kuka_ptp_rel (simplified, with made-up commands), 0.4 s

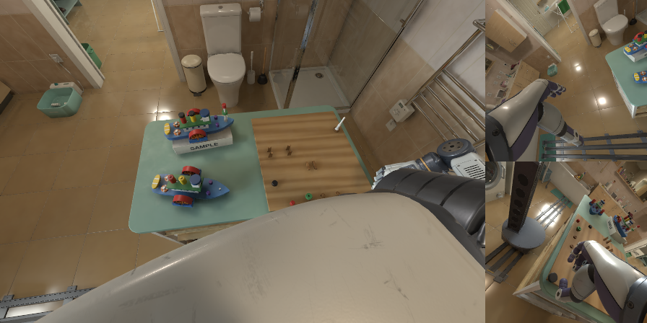R joints -50 49 43 75 102 -92 -122, 143 -594 65, 0 4 -100, 26 97 4, 23, tips 16 20 106, 17 73 107, 6 44 74, -10 40 66, -22 39 60. L joints -49 78 99 113 95 -103 11, 338 506 532, 0 0 -100, -100 0 0, 96, tips 15 12 123, 21 -106 124, 4 -106 125, -13 -107 122, -28 -104 102. Torso joints 873. Base. Head -23 60. Camera 112 -26 707, 46 -19 -87, -39 -92 0

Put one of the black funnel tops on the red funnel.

R: PTP_REL {A1 2.51, A2 0.20, A3 -3.56, A4 -3.13, A5 -1.16, A6 1.96, A7 -2.16}
R: GRIP(23.2)
